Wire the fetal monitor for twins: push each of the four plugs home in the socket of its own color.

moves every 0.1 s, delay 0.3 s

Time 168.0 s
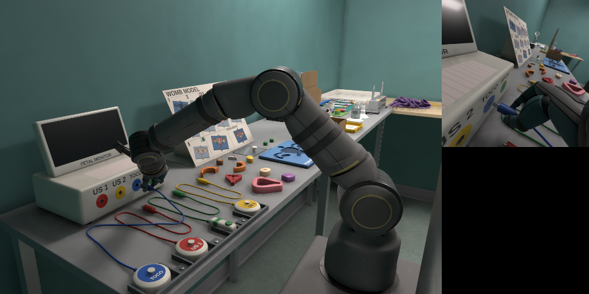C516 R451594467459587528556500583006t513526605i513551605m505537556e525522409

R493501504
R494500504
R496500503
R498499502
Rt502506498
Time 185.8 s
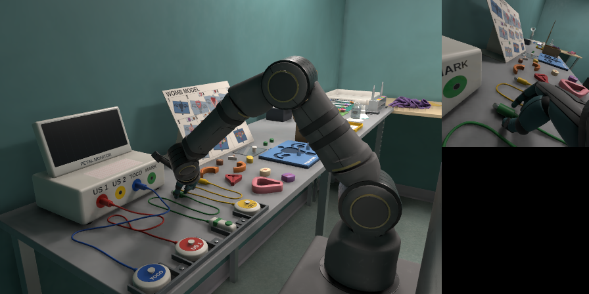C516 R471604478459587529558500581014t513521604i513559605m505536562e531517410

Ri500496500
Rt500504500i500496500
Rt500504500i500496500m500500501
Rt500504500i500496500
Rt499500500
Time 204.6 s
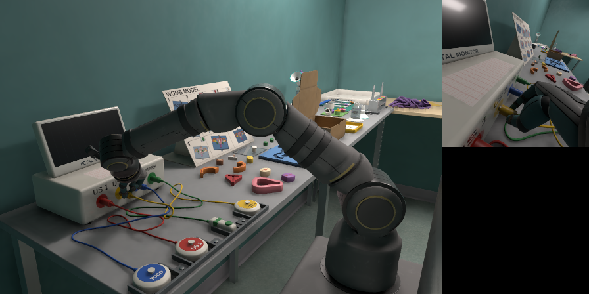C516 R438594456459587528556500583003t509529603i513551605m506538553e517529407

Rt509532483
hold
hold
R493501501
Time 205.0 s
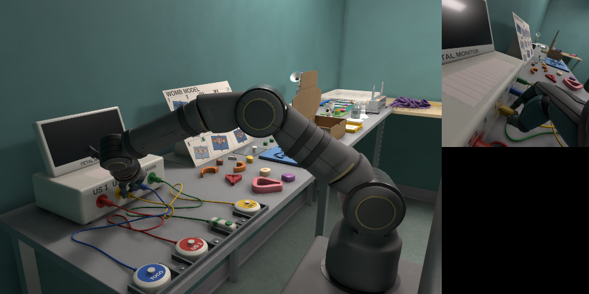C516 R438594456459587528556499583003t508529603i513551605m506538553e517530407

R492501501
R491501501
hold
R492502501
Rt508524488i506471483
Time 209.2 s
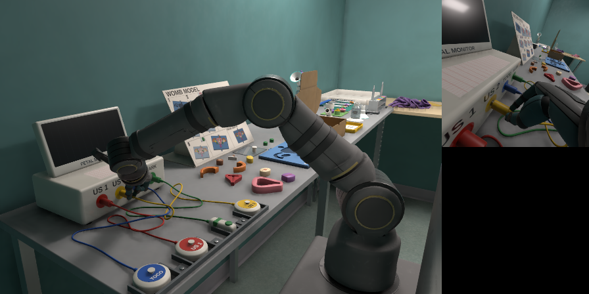C516 R442594454458587527554500584000t513531604i513548606m506537559e520525405

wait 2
R498499501t502510497i502490497
R496499501t502513495i502487495m500501498
R495499501t502514495i503486494
R494500502t503516494i503483493m500500498
R493500502500499501500t503518493i504480491m500500498
R493500503t504520491i504477489
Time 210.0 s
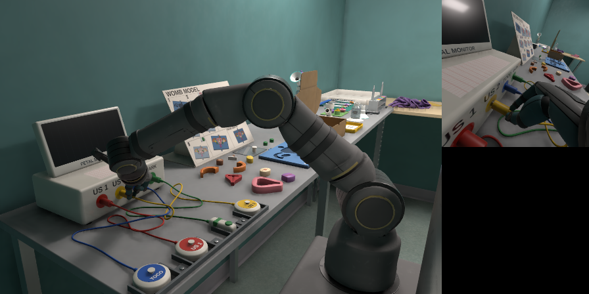C516 R442594454458587527554500584000t512532604i513548606m506537556e520525405

R493500503t504522490i505475488
R493501504t505524488i506473486
Rt504525488
R493501503t504524488
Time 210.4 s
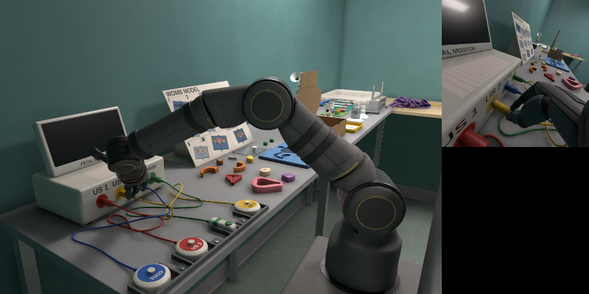C516 R441594454458587527554500584000t512533604i513548606m506538553e520526405

hold
hold
R499501500t504520491i505477489
R504500498t502514494i503483493
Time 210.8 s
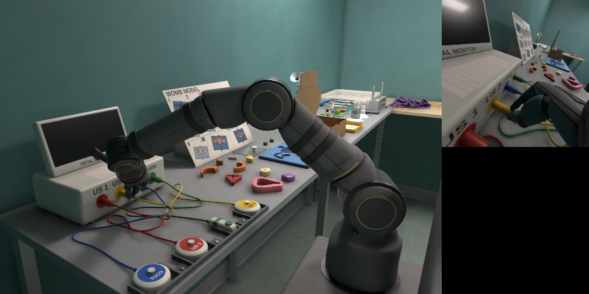C516 R441594454458587527554500584000t511534604i513548606m506538553e519526405

R505501498t500505498i501494498
Rt499500500i500501500
Rt499499500i500502500
Rt499498500i500502500
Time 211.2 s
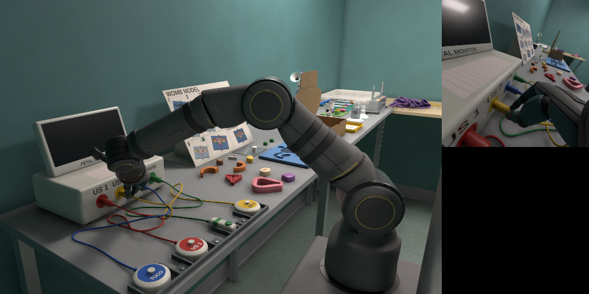C516 R441594454458586527554500584000t513534604i513548606m506538553e520525405

Rt499498500i500502500
Rt499494500i499505500m500500501
Rt500490500i499508499m500500502
Rm500499506
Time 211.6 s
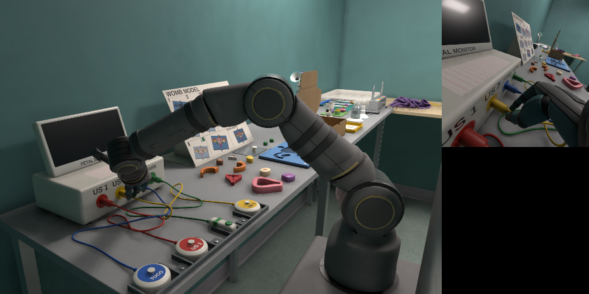C516 R442594453458586527554500584000t512532604i513550606m506538553e521525405

Rt501494500i500504500m500499504
Rm500498504
Rt500498500m500499503
Ri500499500m499500504
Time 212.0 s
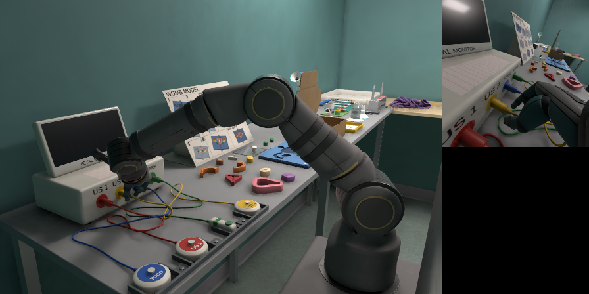C516 R442594453458586527554500584011t512524604i512557605m506537555e521525405

R500499502
R500499503t500502501i500497500
R500499504t500504501i500494500m500501501
Rt500505500
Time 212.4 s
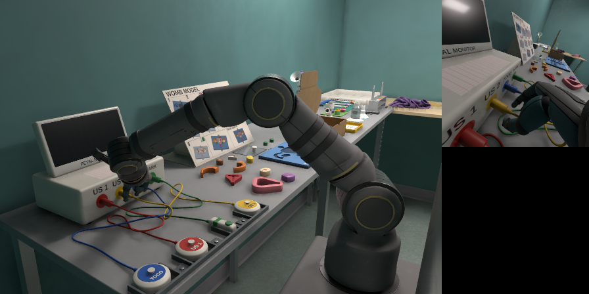C516 R442594453458586527554500584014t512521604i513559605m505536561e521525405

Rt500506500i500494500
Rt500506500i500494500
Rt500505500i501494500
Rt500505500i501493500
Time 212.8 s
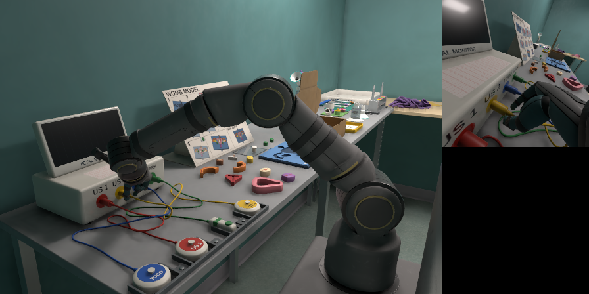C516 R442594454458586527554500584008t512525605i513553606m505537562e521525405

Rt500506500i501494500
Rt500503499
Rt501507497i501493497m500500499
Rt501511495i502488495m500500497
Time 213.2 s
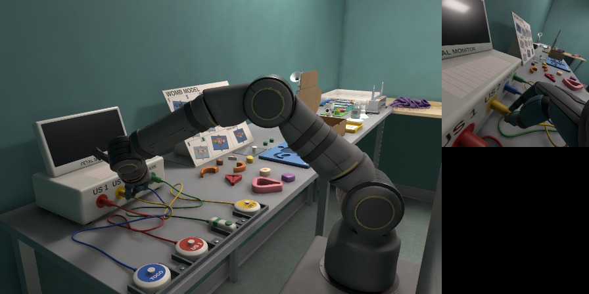C516 R442594454458586527554500584000t512530605i513547606m505537562e521525405

Rt501513495i502487494
Rt501513496i502487495m500500497
Rm500500497
Rt502516494i503484493
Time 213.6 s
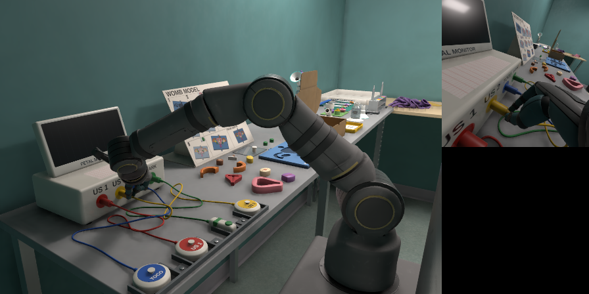C516 R442594454458586527554500584000t513531604i514546606m505537560e521525405

R499500501t503524489i505476488m500500497
R498500502t503526487i505474485
R497500502t503523490i505477489m500500498
R496501502t503518492i504482490m500500498
R495501503t504519491i504481489m500501498
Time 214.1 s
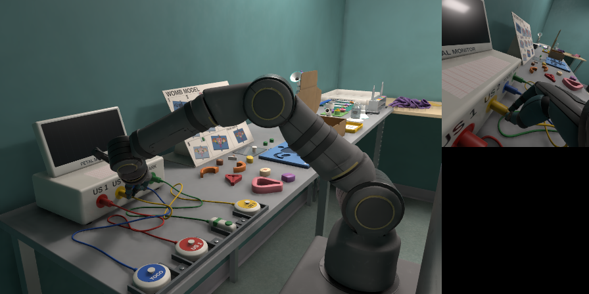C516 R442594454458586527554500584000t513532604i514545605m505537557e521525405

Ri504480489
R494501503t504520490i504479488
Rt505521489i505478487
hold
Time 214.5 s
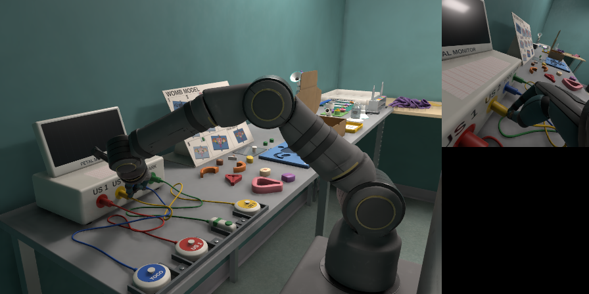C516 R441594454458587527554500584000t511536603i514542605m505537554e520525405

R494502504i505477487
Rm500500499
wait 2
R499501501t505517492i504480489
R502501499t505515494i504482491
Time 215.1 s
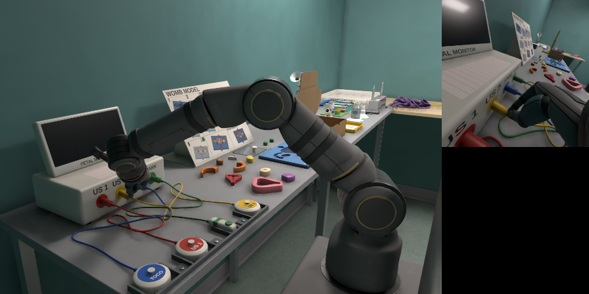C516 R441594454458587527554500584000t510537602i514542605m505538553e520526405

R503501499t504508497i502490495m500500502
Rt503494500i500504499m500499504
Rt502485502i499515501m500498507
Rt501485502i498515501m500499507
Rt500489501
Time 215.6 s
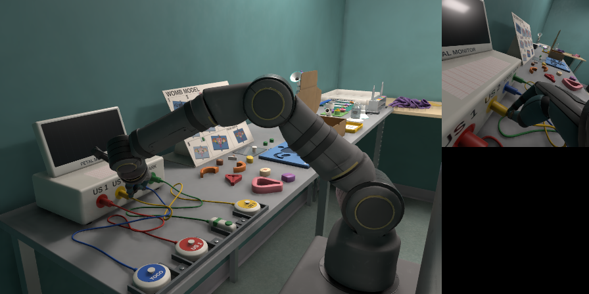C516 R442594454458586527554500584000t511536603i514542605m505538553e521525405

hold
Rm500500502
Rm500500501
hold
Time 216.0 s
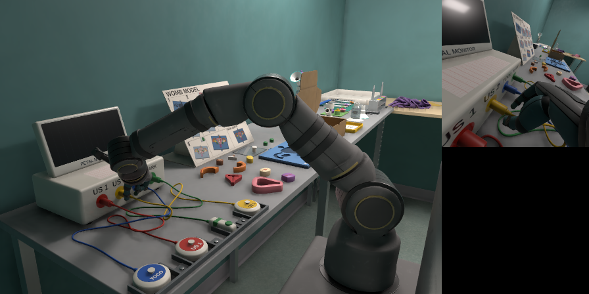C516 R442594454458586527554500584012t512522605i513556605m505536561e521524405

hold
R499501502
R497502503t500502500i500497500
R497502503t500504500i500495500
Rt500504500i500495500
Rt500504500i500494500
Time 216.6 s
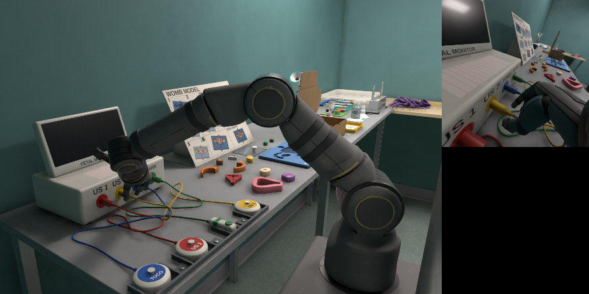C516 R442594454458586527554500584014t513520604i513558605m505536562e521525405

Rt500504500i501494500
Ri501494500
Rt500504500i501494500
Rt500504500i500499499
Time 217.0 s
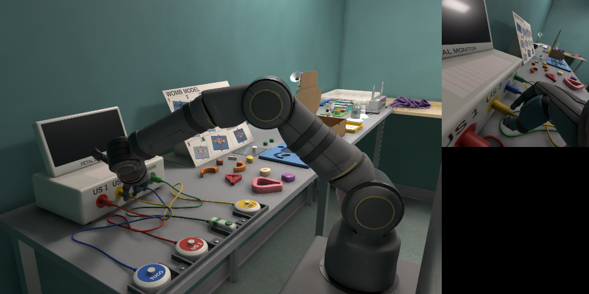C516 R441595454458586527554500584007t513524604i513553606m505536562e520525405

Rt500504500i500500499
Rt500501500i500498499
Rt500503499i501492499
Rt500504498i501491498m500500497
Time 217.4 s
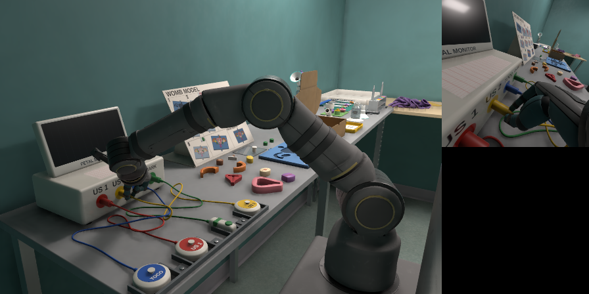C516 R441595454458586527554500584001t513529604i513548606m505536562e520525405

hold
Rt501505498i502492497m500500497
Rt501507498i502492497m500500497
Rt501508498i502490497
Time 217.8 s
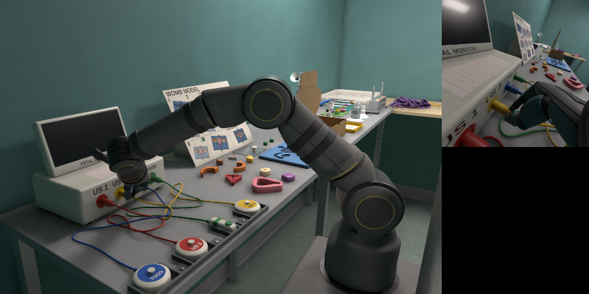C516 R441594454458586527554500584000t513530604i513547606m505536562e520525405

Rt500509497i501489496m500500497
Rt501510497i502488495
Rt501513495i502485493m500500497
R498500501t502521491i504477489
R497500502t503524489i505475487
R496500503m500501498
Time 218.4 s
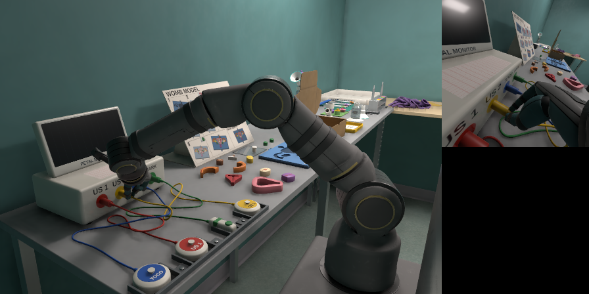C516 R441594454458586527554500584000t513530604i514546606m505537556e520525405

R495501503i505475486
R495501503
R495501503
hold
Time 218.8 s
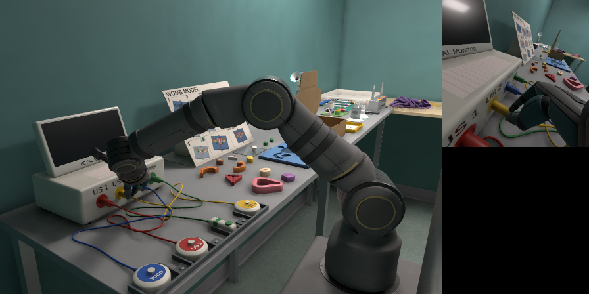C516 R441594454458587527554500584000t512531604i514545605m505537553e520526405

R495501503
hold
hold
R499501501t504519492i505478489
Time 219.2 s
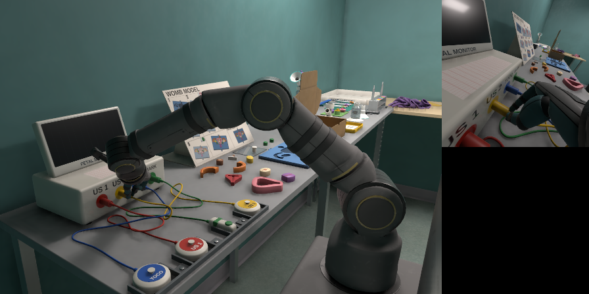C516 R441594455458587527554500584000t512532603i514545605m505538553e519526405

R502500499t503513495i503484493
R502500499t501505499i501494498
Rt499500500i500501500e502498503
R501500500t499499500i500501500
Rt499499499i500501499
Rt499498499i500502499
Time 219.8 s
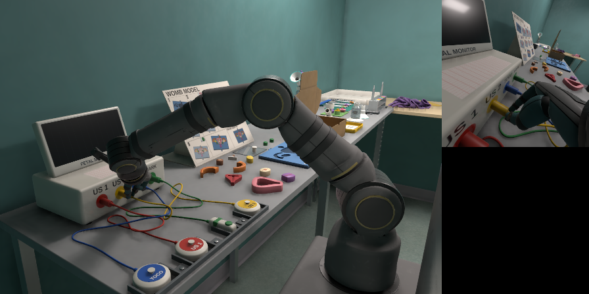C516 R441594454458586527554500584000t513531604i514545606m505538553e520525405

Rt499494500i499507500m500500501
Rt500490501i499512500m500500502
Rt500493501i499509500m500499506
Rm500499503
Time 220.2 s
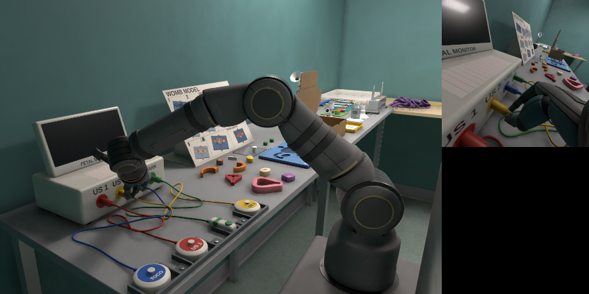C516 R441594454458586527554500584001t512529603i514548605m505538553e520525406

Ri500501500m500499505
Rm500500505
hold
R499499501m500500502
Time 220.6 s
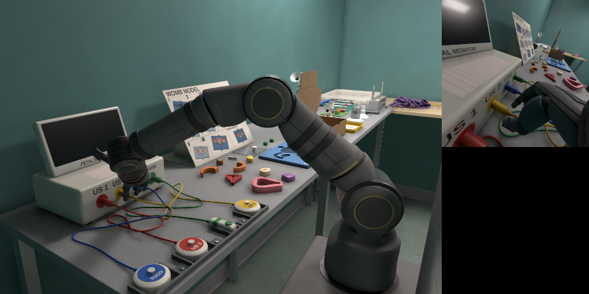C516 R441594454458586527554500584014t512521604i513558605m505537557e520525406

R498499501t501503500i500498500m500500501
Rt501505500i500495500
hold
Rt500504500i500495500
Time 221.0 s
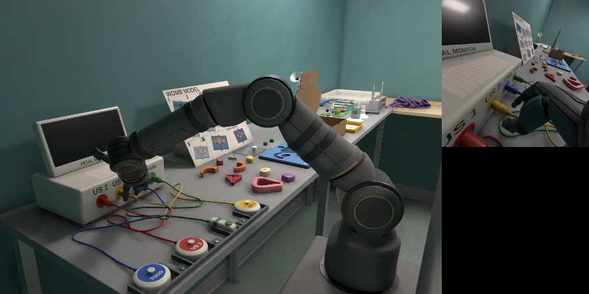C516 R441594454458586527554500584015t512520604i513559605m505536562e520525406

Rt500504500i500495500
Rt500504500i501495500
Rt500504500i501495500
Rt500504500i501495500
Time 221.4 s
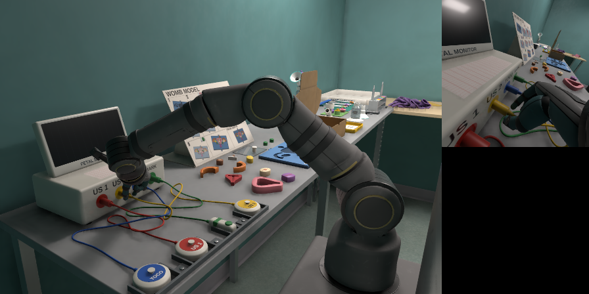C516 R441594454458586527554500584007t513525604i513554605m505536562e520525406

Rt500504500i500499500
Rt500501500i500498500
Rt500504499i501494498m500500499
Rt500506498i501491497m500500497
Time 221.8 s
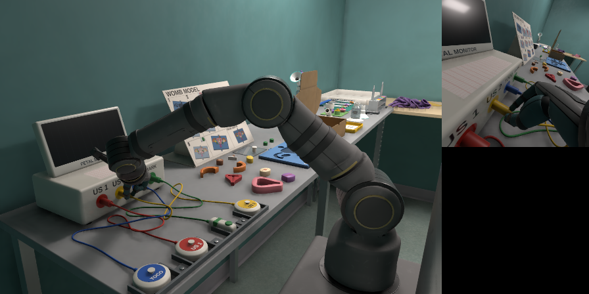C516 R441594454458586527554500584001t513529605i514549606m505536562e520525406

Rt500507497
Rm500500497
Rt500505498i501494498m500500497
hold
Rm500500498
Rm500501498
Rt501507499i501492498
R499499501t501511497i502488496
